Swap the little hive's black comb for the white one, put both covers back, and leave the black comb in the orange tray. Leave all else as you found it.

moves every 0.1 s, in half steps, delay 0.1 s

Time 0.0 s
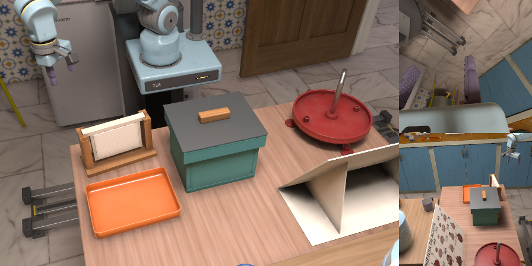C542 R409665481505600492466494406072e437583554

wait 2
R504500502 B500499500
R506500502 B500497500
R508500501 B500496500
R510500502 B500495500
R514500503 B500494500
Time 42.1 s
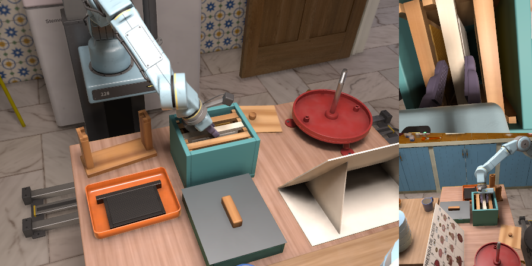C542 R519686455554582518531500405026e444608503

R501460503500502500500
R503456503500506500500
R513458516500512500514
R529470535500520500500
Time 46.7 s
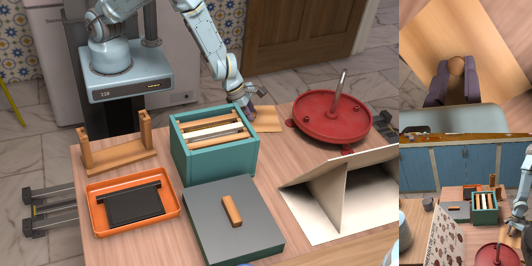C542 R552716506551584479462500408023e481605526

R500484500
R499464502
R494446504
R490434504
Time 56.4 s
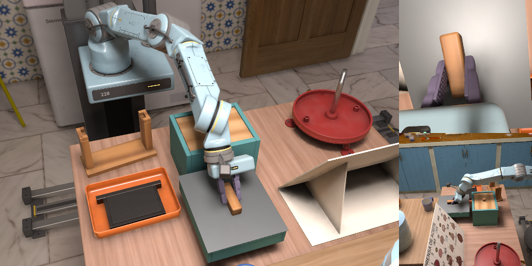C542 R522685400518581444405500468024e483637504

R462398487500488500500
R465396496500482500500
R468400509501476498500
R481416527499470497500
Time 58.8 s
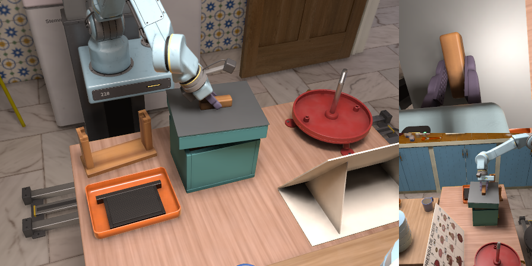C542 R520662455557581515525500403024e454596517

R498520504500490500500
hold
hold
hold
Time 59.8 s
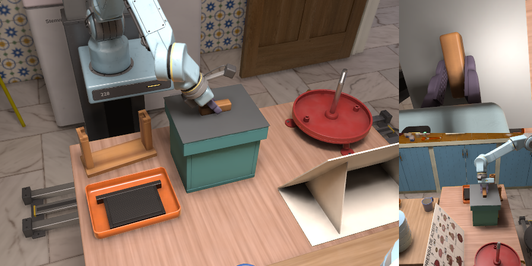C542 R520666455556581517530500404024e455598515

R500508500
R500508500
R500508500
R499508502
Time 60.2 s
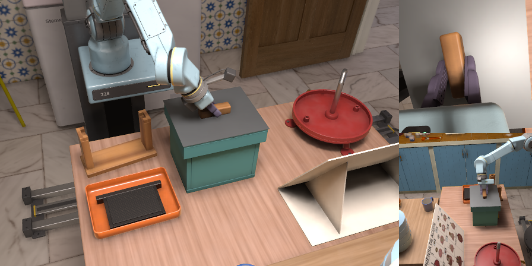C542 R520668455556581518530500405024e455599514

R497508501
R498508499
R500508500
R500508500
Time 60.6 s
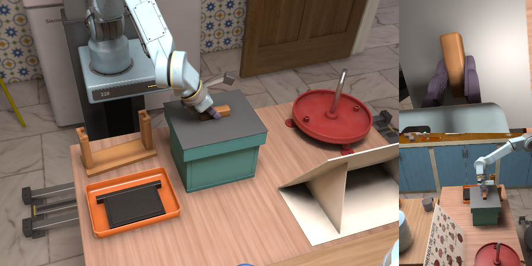C542 R519671455556581518530500405024e455600513

R499506502
R498504499
hold
R500502500
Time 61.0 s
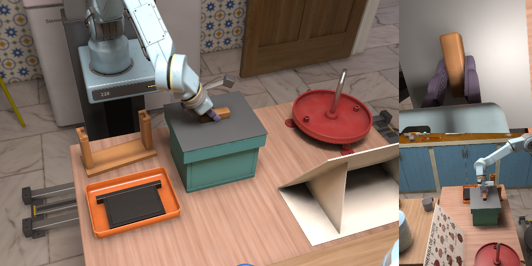C542 R519672455556581518530501405024e455600513

hold
R500498500500500500500
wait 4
R500500500500500500525
hold
hold
hold
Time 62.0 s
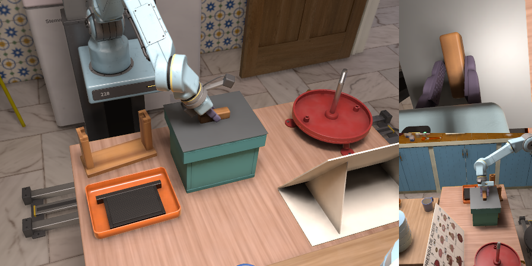C542 R519672455556581518530501405036e455600513

hold
hold
R500492500
R501478498498500499500
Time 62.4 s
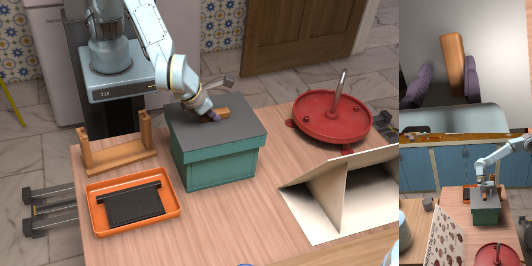C542 R519672455556581518530501405050e455600513

R502460496
R501444498
R498428499
R496414505
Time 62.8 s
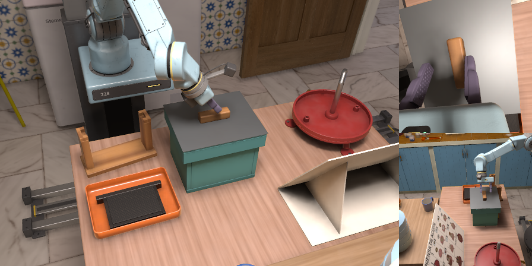C542 R520662455556581518530500405050e455598515

R490412515
R478422532
R469440545
R463456554
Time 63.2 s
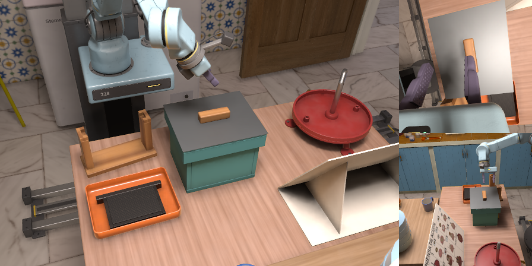C542 R515643461556581518530500405050e450589524

R467472549
R475484540
R486494523
hold
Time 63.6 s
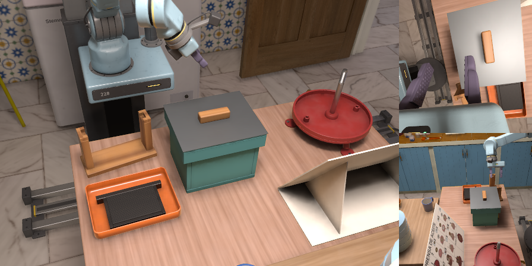C542 R509639469556581517530500405050e446582533

hold
hold
hold
hold
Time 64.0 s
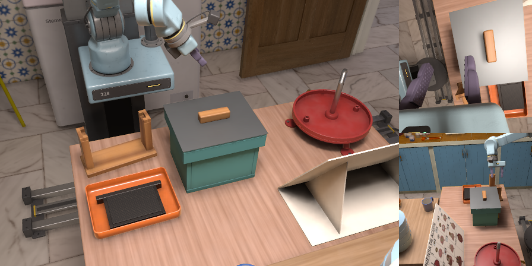C542 R509639469556581518530500405050e446582533

hold
hold
hold
hold
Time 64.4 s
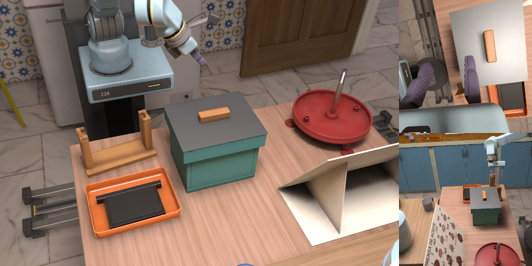C542 R509639469556581518530500405050e446582533

hold
hold
hold
hold
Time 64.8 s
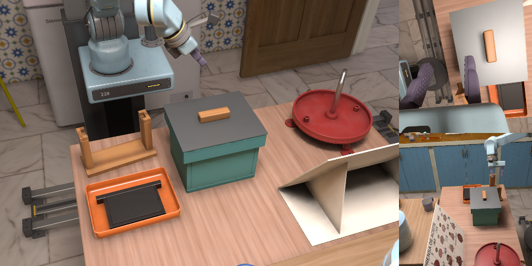C542 R509639469556581518530500405050e446582533

done
